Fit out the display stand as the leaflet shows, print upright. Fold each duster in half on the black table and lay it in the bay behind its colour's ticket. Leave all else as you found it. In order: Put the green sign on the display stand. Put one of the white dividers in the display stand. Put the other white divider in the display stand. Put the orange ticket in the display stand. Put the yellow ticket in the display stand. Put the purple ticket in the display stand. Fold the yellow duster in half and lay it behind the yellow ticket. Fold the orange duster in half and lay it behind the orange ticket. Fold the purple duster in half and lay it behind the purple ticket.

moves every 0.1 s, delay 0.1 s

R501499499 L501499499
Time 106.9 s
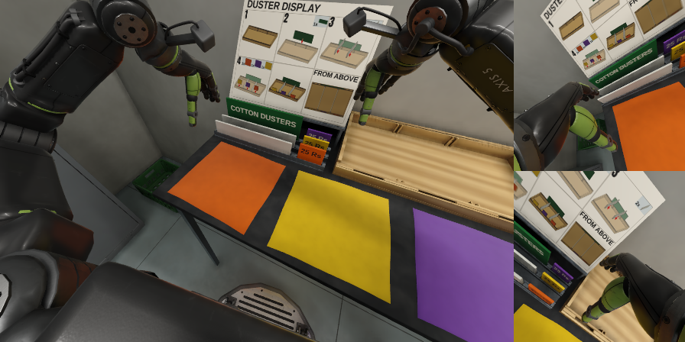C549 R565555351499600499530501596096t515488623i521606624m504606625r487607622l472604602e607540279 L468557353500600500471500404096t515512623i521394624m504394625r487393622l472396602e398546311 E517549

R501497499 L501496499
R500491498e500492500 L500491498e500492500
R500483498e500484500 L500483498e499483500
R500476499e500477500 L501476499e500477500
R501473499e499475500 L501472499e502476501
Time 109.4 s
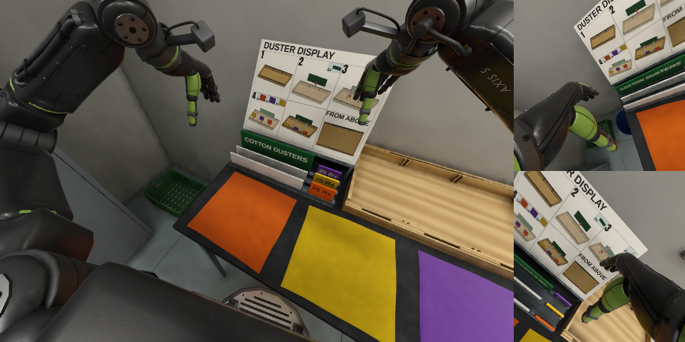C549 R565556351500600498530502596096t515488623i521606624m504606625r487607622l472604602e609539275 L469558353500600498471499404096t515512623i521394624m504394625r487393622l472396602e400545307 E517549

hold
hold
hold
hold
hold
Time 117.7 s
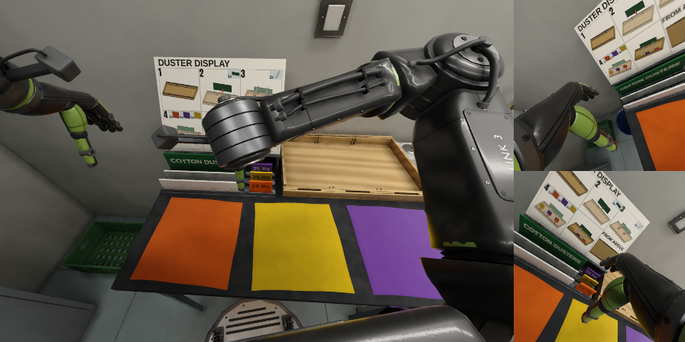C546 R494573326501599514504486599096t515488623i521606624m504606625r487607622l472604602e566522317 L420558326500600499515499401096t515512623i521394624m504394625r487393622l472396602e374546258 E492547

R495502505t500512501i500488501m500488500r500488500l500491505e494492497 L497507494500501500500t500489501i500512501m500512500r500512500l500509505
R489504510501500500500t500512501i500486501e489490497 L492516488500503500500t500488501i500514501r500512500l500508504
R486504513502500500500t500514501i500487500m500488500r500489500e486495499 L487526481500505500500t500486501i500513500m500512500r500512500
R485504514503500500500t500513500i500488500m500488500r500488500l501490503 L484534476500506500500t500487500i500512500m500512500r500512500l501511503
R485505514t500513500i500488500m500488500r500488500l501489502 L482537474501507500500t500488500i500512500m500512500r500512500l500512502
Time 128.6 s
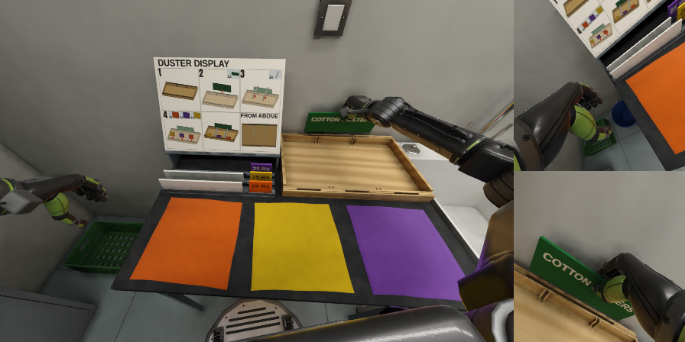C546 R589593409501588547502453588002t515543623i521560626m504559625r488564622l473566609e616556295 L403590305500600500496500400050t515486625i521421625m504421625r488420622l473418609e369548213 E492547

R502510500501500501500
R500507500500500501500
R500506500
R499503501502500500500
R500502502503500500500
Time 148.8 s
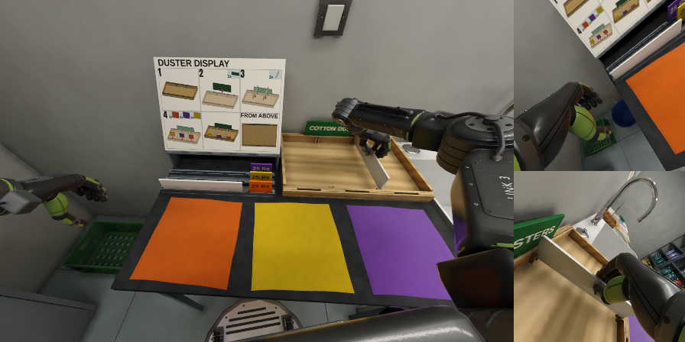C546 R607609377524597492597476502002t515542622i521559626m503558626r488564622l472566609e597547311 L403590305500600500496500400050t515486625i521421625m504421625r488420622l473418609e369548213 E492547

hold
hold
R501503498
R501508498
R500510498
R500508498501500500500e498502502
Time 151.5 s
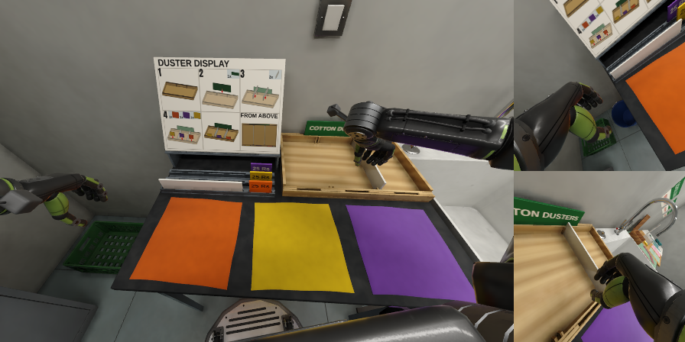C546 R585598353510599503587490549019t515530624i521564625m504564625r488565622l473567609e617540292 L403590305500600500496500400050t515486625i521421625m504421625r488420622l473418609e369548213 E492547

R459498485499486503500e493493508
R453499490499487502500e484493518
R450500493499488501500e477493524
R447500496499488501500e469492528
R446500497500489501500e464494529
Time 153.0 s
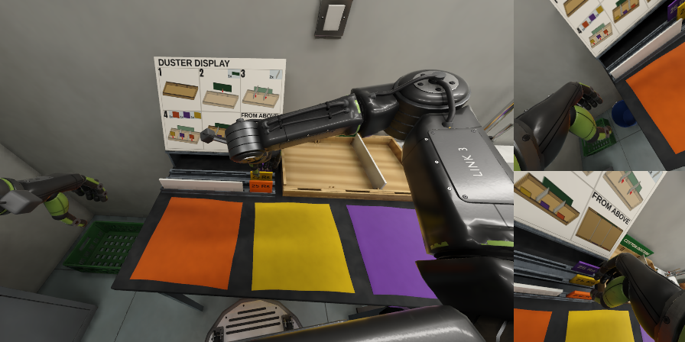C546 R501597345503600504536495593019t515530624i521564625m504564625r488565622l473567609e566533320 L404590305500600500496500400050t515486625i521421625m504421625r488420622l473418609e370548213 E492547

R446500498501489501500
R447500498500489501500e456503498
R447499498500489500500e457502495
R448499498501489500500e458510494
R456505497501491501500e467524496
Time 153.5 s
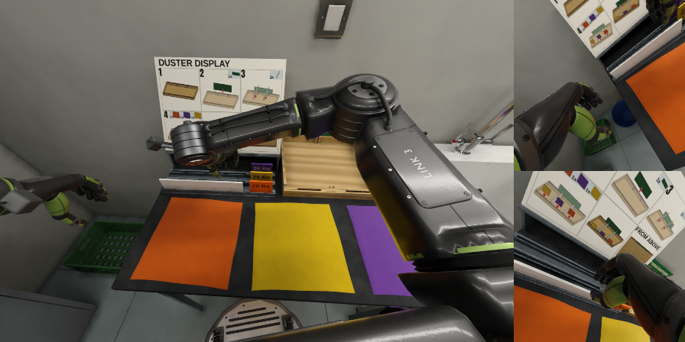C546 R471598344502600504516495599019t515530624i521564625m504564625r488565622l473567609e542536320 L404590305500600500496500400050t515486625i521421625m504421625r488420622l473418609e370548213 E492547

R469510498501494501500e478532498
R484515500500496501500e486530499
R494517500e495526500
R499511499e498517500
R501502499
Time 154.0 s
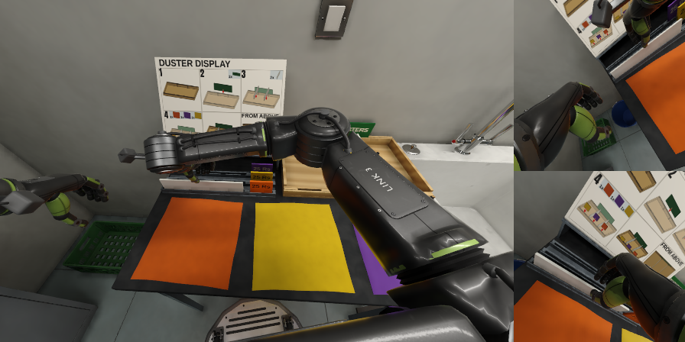C546 R456605344501600504505496600019t515530624i521564625m504564625r488565622l473567609e531550319 L404591305500600500496500400050t515486625i521421625m504421625r488420622l473418609e370548213 E492547

hold
hold
hold
hold
R502499500
R503499500
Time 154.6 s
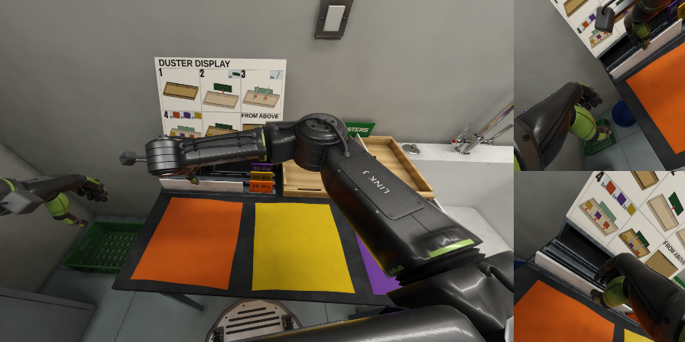C546 R456605344501600505505495600019t515530624i521564625m504564625r488565622l473567609e531551319 L404590305500600500496500400050t515486625i521421625m504421625r488420622l473418609e370548213 E492547

hold
hold
hold
R501508499e498513499
R501517499e499522499 Le500501499
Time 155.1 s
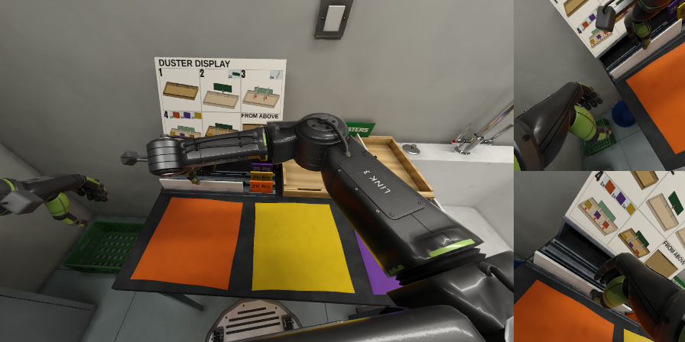C546 R456606344501600505505495600019t515530624i521564625m504564625r488565622l473567609e532551319 L404591305500600500496500400050t515486625i521421625m504421625r488420622l473418609e370548213 E492547

R502521500e500520499
R502518500e499520498
R502509500
hold
hold
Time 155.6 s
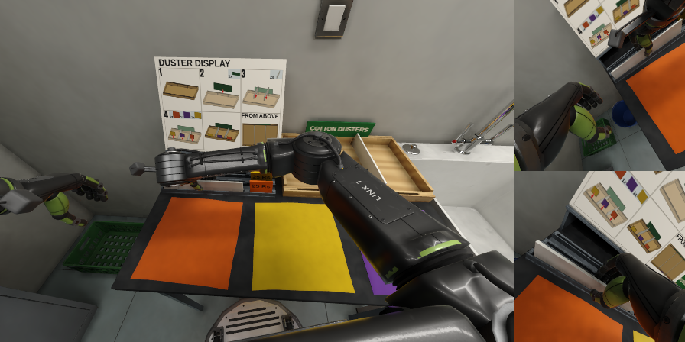C546 R457614344501600505505495600019t515530624i521564625m504564625r488565622l473567609e532561318 L404590305500600500496500400050t515486625i521421625m504421625r488420622l473418609e370548213 E492547

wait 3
Rt501511500i500493500m500493500
R501499499
hold
hold
Rt500504499i500498500m501498500
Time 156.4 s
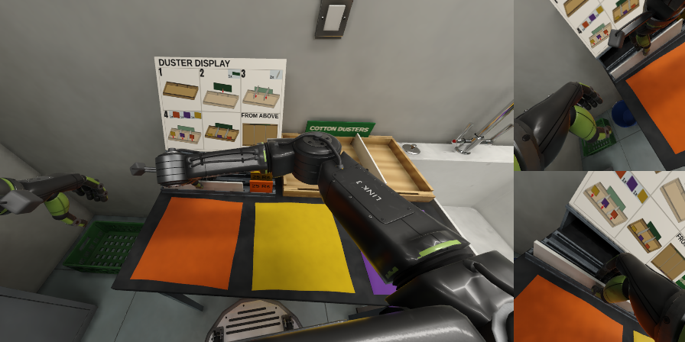C546 R457614344501600505505495600004t516539624i521558626m504558625r488565622l473567609e532561318 L404590305500600500496500400050t515486625i521421625m504421625r488420622l473418609e370548213 E492547

Rt499506498i500497500m501497500
Rt499507497i500496499m501496499
Rt499508497i500495499m501495499
Rt499509497i499494498m500495498
Rt499510496i499494497m500495497
hold
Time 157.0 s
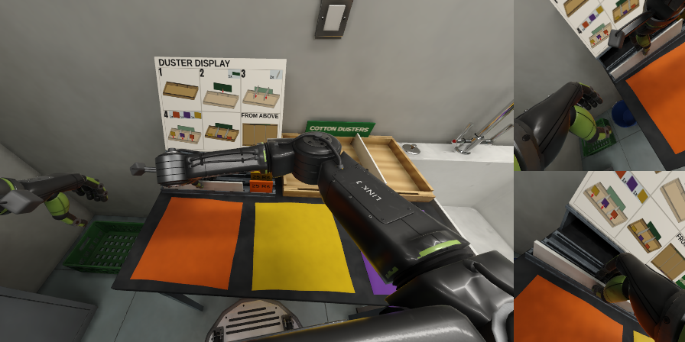C546 R457614344501600505505495600002t515540624i521557626m505557626r488565622l473567609e532561318 L404590305500600500496500400050t515486625i521421625m504421625r488420622l473418609e370548213 E492547

hold
R501487499
R501475499
R501463499
R503456499
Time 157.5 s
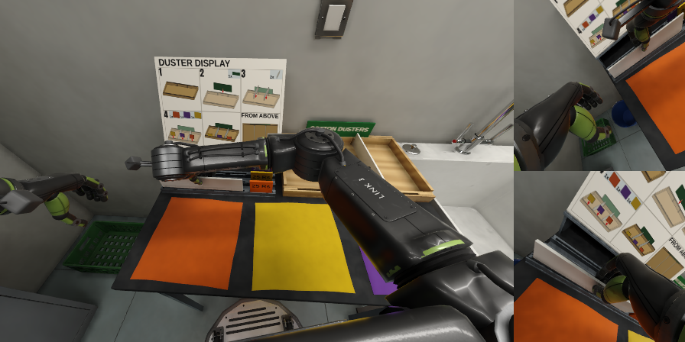C546 R457608344501600505505495600002t515540624i521557625m505557625r488565622l473567609e532559319 L404590305500600500496500400050t515486625i521421625m504421625r488420622l473418609e370548213 E492547

R512460499501503500500e507473503 Le500500499
R524470498501506500500e516470504
R539483498500509500500e526482506
R550493498500511500500e534486506
R553499498500512500500e538479504
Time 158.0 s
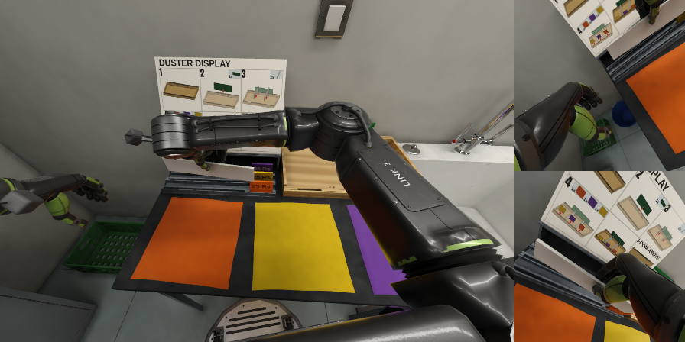C546 R469592344501600506516494599001t515540624i521557625m505557625r488565622l473567609e540546321 L404590305500600500496500400050t515486625i521421625m504421625r488420622l473418609e370548213 E492547

R554500498500512499500e537477501
R554500497500512499500e536478498
R555500497500512499500e536475495
R554499497500513499500e536475493
R555499498500513500500e535474489
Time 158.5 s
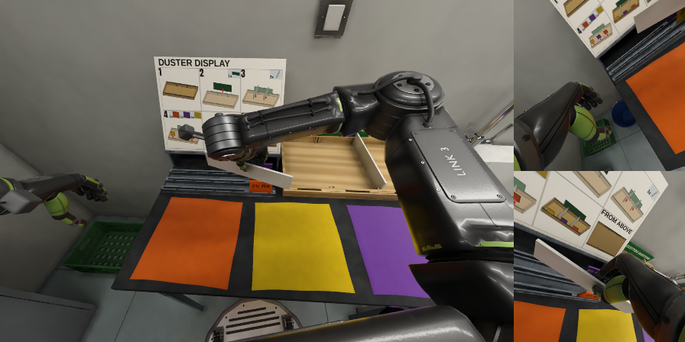C546 R498592343503600506537493593001t515540624i521557625m505557625r488565622l473567609e561535321 L404590305500600500496500400050t515486625i521421625m504421625r488420622l473418609e370548213 E492547

R555501498500512500500e537485489
R555499497500513499500e538494489
R555500497500513499500e537494487
R554500498501512499500e536489483
R552499499501512499500e534494483
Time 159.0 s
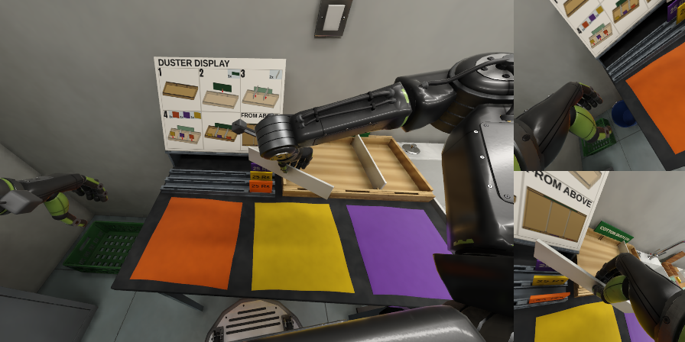C546 R527593342505600506558492581001t515540624i521557625m505557625r488565622l473567609e581527315 L404590305500600500496500400050t515486625i521421625m504421625r488420622l473418609e369548213 E492547

R550499500500513499500e534501483
R545499505500514500500e528503485
R537500509500515500500
R529500515500516499500
R522501520500517499500
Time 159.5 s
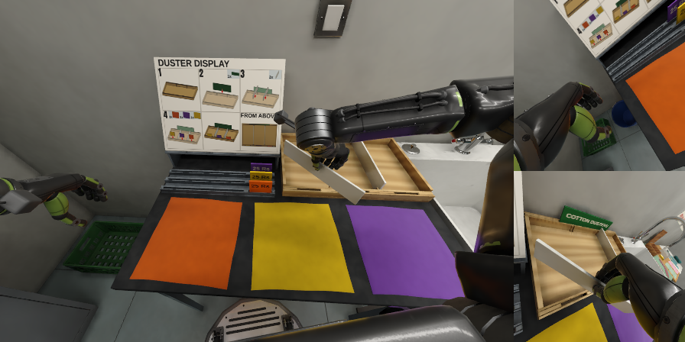C546 R550593345506600505577492563001t515540624i521557625m505557625r488565622l473567609e598527306 L403590305500600500496500400050t515486625i521421625m504421625r488420622l473418609e369548213 E492547

R517500524501518500500
R515499526501519500500
R514499526500518500500
R513500526500518500500
R514500526501518500500
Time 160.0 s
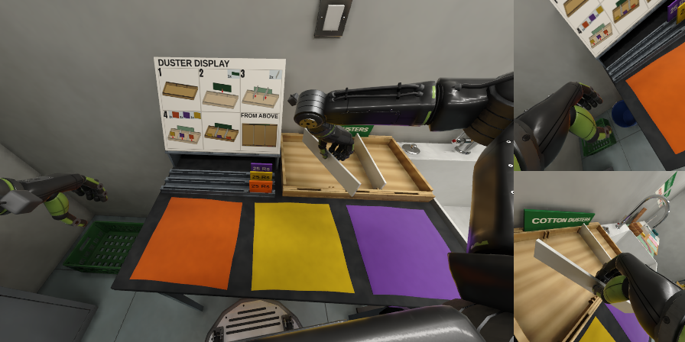C546 R559593358508600502594492534001t515540624i521557625m505557625r488565622l473567609e595529309 L404590305500600500496500400050t515486625i521421625m504421625r488420622l473418609e369548213 E492547

R514500526501518500500e482502510
R514500525500518500500e480504511
R512501524501516499500e480507511
R510506519501512500500
R507510513501507500500
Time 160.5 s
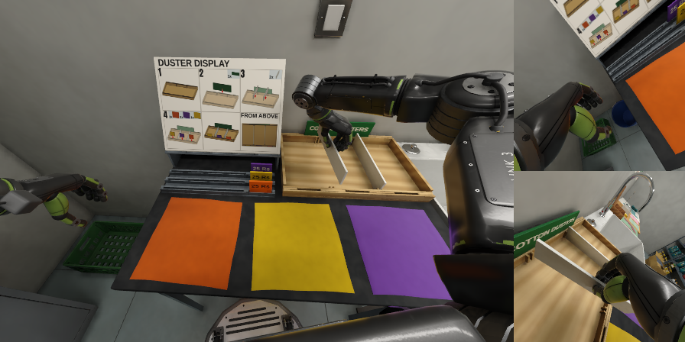C546 R566595372509600500600491502001t515540624i521557625m505557625r488565622l473567609e585532315 L404590305500600500496500400050t515486625i521421625m504421625r488420622l473418609e369548213 E492547

R504514509501503500500
R502515506
R501510503500500500500
hold
hold
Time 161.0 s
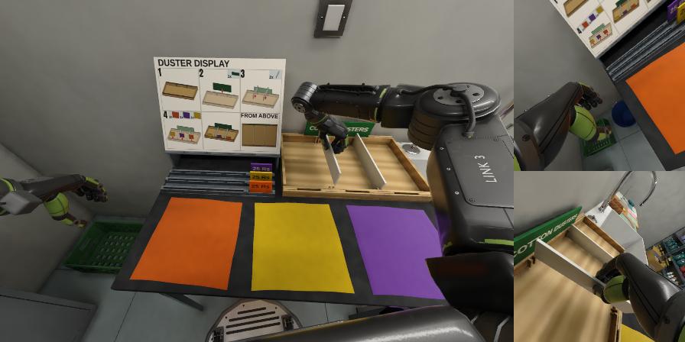C546 R567601376509600499600491497001t515540624i521557625m505557625r488565622l473567609e581537317 L404590305500600500496500400050t515486625i521421625m504421625r488420622l473418609e369548213 E492547

R501499499
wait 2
R503502501499500502500
R504505503498500504500
R503508503
R502508501
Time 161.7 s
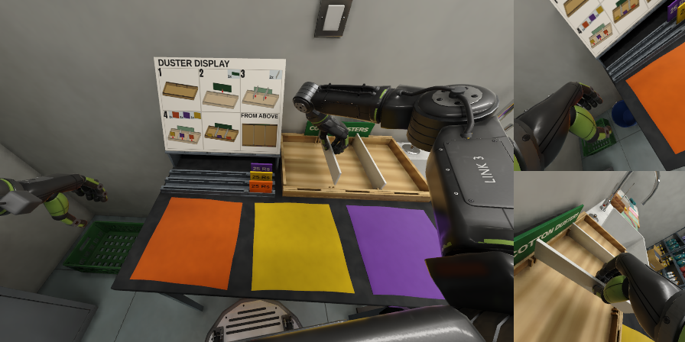C546 R568603377506600498600494498001t515540624i521557625m505557625r488565622l473567609e581538317 L404590305500600500496500400050t515486625i521421625m504421625r488420622l473418609e369548213 E492547

R501507500500500500500
R501505501
R501504502
R501504502
R501506500501500500500
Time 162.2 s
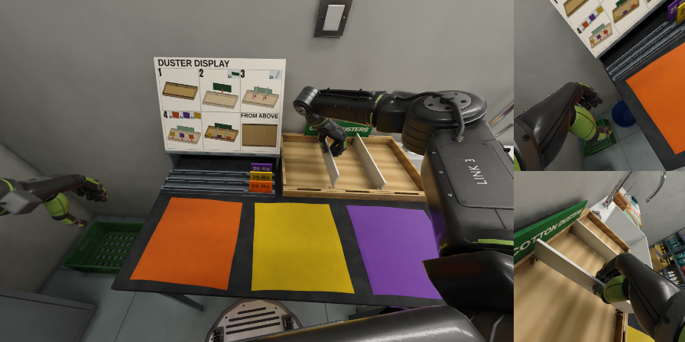C546 R568607378506600497600494497001t515540624i521557625m505557625r488565622l473567609e580541318 L404590305500600500496500400050t515486625i521421625m504421625r488420622l473418609e369548213 E492547

R500508498
R501506498501500500500
hold
hold
hold
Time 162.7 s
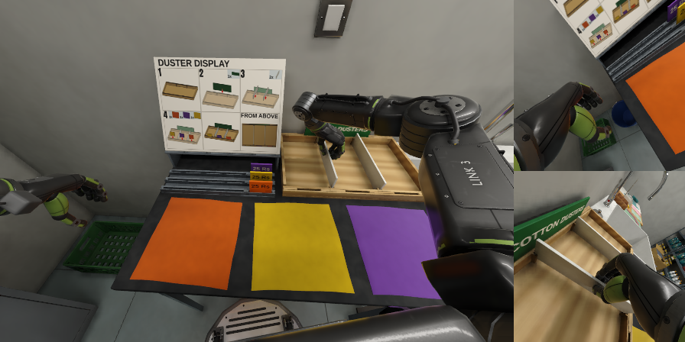C546 R568610378506600498600494497001t515540624i521557625m505557625r488565622l473567609e580543318 L404590305500600500496500400050t515486625i521421625m504421625r488420622l473418609e369548213 E492547

hold
R501503499
R501508498
R500510498
R500508498501500500500
R501504498
R501501499
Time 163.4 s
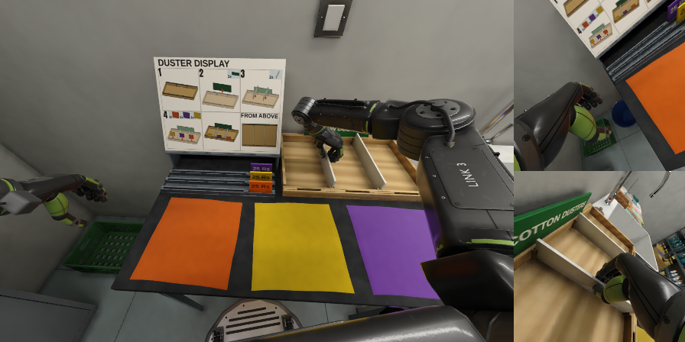C546 R568614378506600499600494497001t515540624i521557625m505557625r488565622l473567609e580545319 L404590305500600500496500400050t515486625i521421625m504421625r488420622l473418609e369548213 E492547

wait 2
Rt499501500i501500500m499500500
Ri500500501m499500500
Rt500499500i500501500m500501500r500501500l500501500
R501499499t500497500i499502500m501503500r500504500l500504500
R501490499t500495500i500505499m501505500r500506500l500506500e501492498
R501479499t500492500i500506500m500505500r500502500l500503500e501487498
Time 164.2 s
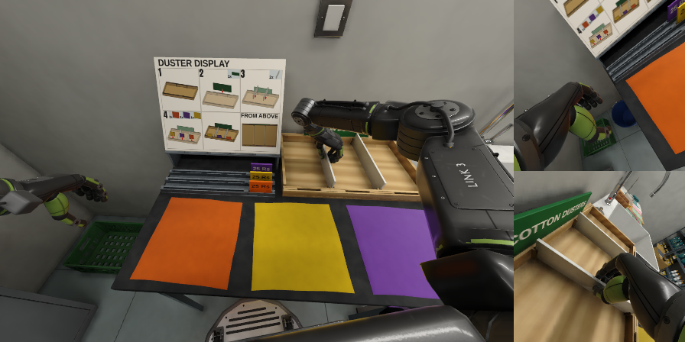C546 R568614378506600499600494497005t515539624i521559626m504559625r488566622l473568609e580545319 L404590305500600500496500400050t515486625i521421625m504421625r488420622l473418609e369548213 E492547

R501470499i500503500r500497500l500497500e502484497
R501466498i500501500r500495500l500495500e502484497
R501468499e501485497
R501478499t500499500
R501488499
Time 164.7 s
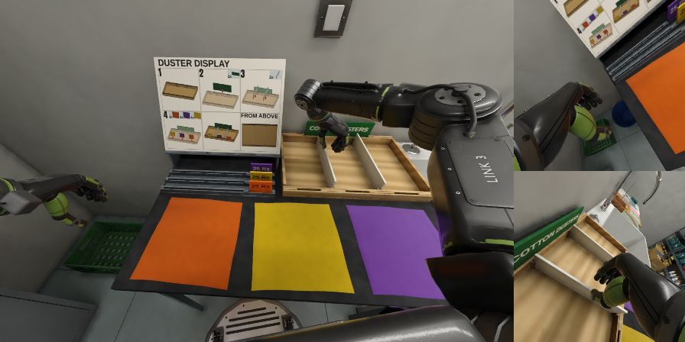C546 R568600378506600499600494497018t515531624i521564625m504564625r488565622l473567609e582537317 L404590305500600500496500400050t515486625i521421625m504421625r488420622l473418609e369548213 E492547

hold
hold
hold
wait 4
R500499499 B498498495
B490490481
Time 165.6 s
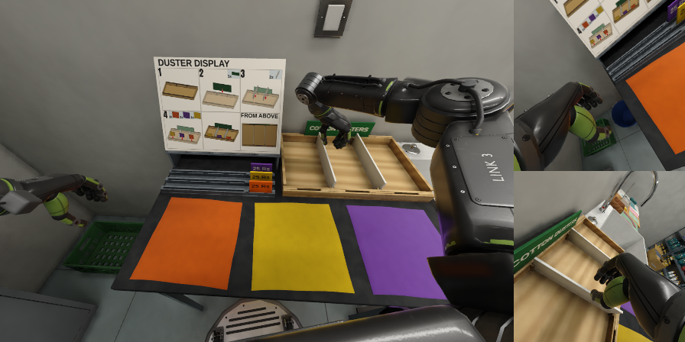C546 R568597378506600499600494497018t515530624i521564625m504564625r488565622l473567609e582535317 L404590305500600500496500400050t515486625i521421625m504421625r488420622l473418609e369548213 E492547

B481481463
R507499496 B473474450
B471473446
B475476453
B484484469
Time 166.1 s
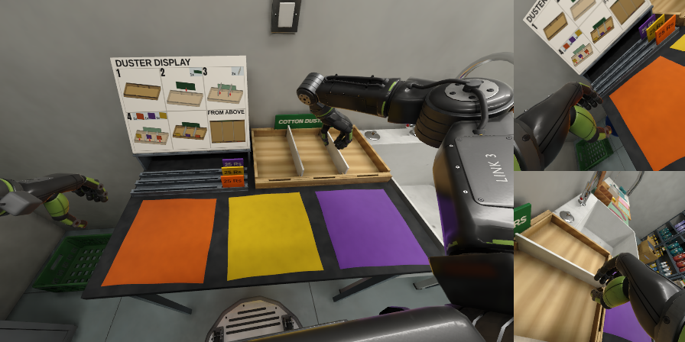C547 R568597377505600499600495497018t515530624i521564625m504564625r488565622l473567609e582535316 L404590304499600500496500400050t515486625i521421625m504421625r488420622l473418609e369548212 E492547

L493503503500500499500
hold
hold
L500500500
hold
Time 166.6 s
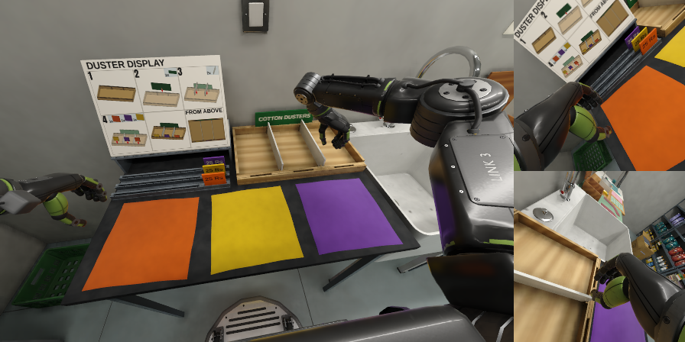C547 R567597378506600499600494498018t515530624i521564625m504564625r488565622l473567609e582535317 L403591305500600500496500400050t515486625i521421625m504421625r488420622l473418609e370548212 E492547

hold
hold
hold
hold
hold
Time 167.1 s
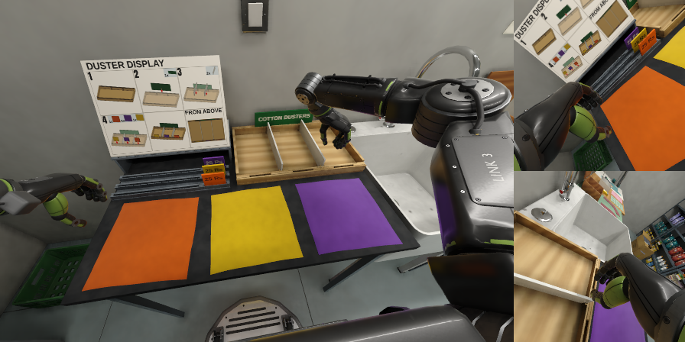C546 R567597378506600499600494497018t515530624i521564625m504564625r488565622l473567609e581535317 L403590305500600500496500400050t515486625i521421625m504421625r488420622l473418609e369548213 E492547

R493499496500496500500
R483498493501491500500
R473498491502486499500
R467498489502483499500
R463498488501482499500
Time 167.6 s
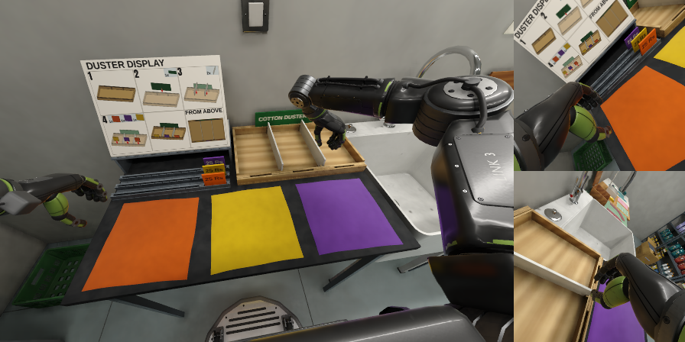C546 R560597376507600501599493510018t515530624i521564625m504564625r488565622l473567609e581534317 L403590305500600500495500400050t515486625i521421625m504421625r488420622l473418609e369547212 E492547

R462498488501481499500e489492502
R462499488501481499500e488493502
R462499488501481499500e487494502
R463499488502481499500e487495502
R463498488502481499500e486495502
